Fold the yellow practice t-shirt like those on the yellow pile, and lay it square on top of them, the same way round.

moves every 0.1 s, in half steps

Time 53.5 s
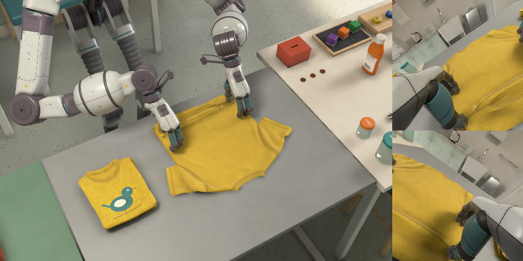C551 R474852525500600500550500413068t522511653i530600655m506600655e349828540 L537850562500600500450500587066t522487653i530401655m506401655e536834693

R496504506t500496500i500502500m500503500 L496504506t500505500i500498500m500498500
R496504506t500493500i500505500m500506500 L496506506t500507499i500495500m500495500
R497504508t500492500i500506500m500506500 L498504505t500509499i500493500m500493500
hold
Rm500503500 L499504503
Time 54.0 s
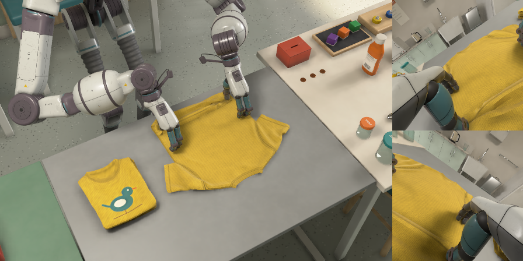C551 R473852526500600500550500413082t522505653i530607655m506607655e348828540 L536851563500600500450500587083t521496652i530393655m506393655e536834694

Rt500497500
Lt501501500
Rt500499500m500501500 Lt500496501i500502500m500501500
R500506500501500502500t500501500i500499500m501500500 L500506500502500499500t500490501i499504500m500503499
R500508500504500503500t500507501i500496500m500498500 L502508499503500501500t501486501i499507500m500504499
R502508499504500503500t500512500i499493500m500496499 L502508499m500504500
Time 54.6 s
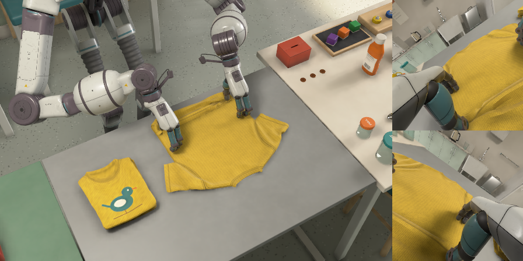C551 R473852526499600501550501413082t522505653i530607655m506608654e349828540 L536851563499600502450498587076t521491653i530396655m506395654e536834693

Rt500513500i499492500m500495500 Lt500493500i500503500
R499508503t500507500i500497500m500498500 L499508503t500499500i500499500m500499500
R498508505t500499500i500502500m500501500 L499508503t500501500i500498500
R496508506t500492500i500508500m500507500 L498508505t500506500i500493500m500495500
R496508506t500496500i500502500m500501501 L498508505t500503500i500498500m500499501e504496512
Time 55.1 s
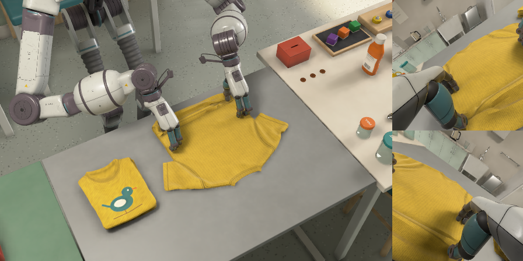C551 R473852527499600502550502413073t521512653i530605655m506606654e349828540 L536851564499600502450498586072t522487653i529395655m506394654e536834693

R496508506t500494500i500505500m500503501 L498508505t500507500i501495500m500496501
R498508505t500496500i500503500 L498508505i501498500m500498501
R498508505t500492500i500506500m500505501 L496508506t500509500i500494500m500494500
R496508506t500495500i500503500m500502501 L496508506t500506500i500497500m500497500
R497508508t500492499i500506500m500505500 L496508506t500509499i500494499m500494500
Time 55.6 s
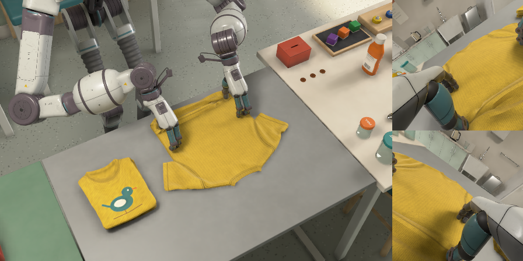C551 R472852528499600501550501413086t521505654i530612655m506611655e348829541 L535851565499600501450499587085t521494654i530389655m506389654e536834695

R496510506m500505500 L496508506t500508499i500495499m500494500
R496508506t500490499i500505500m500507500 L496508506t500512499i500492499m500491500
R496508506t500494500i500502500 L496508506t500507499i500499500m500494500
R498508505t500492499i500505499m499508500 L498506505t501508499i500499501m500492500
R498508505t500496500i500504500 L498506505m500493500
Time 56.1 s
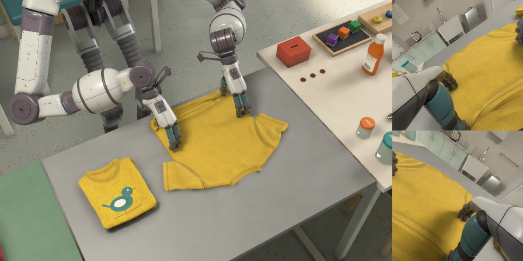C551 R471852530499600501550501413103t521495653i530618655m506618654e348829541 L534851567500600501450499586101t521504652i530383654m506382654e536833697

R498508505t500493499i500507499m500509500 L497506504t501508499i500496500m500490500
R498508505t501492499i500507500m500512500 L497506504t500510499i500493500m500487500
R497508504t501490497i500508499m500515500 Lt500512497i500490499m500484499
Ri500504500m500513500 Li500494499m500486499
Rm500509500 Lt500503498i500497499
